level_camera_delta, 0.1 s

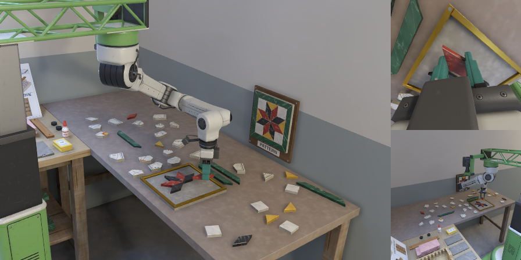R 81 827 1483, 1 100 0, -9 0 -100, 33. Base. Camera 897, 2 40 92, 100 -5 0

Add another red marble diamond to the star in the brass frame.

R474514517501505501467 B500500500
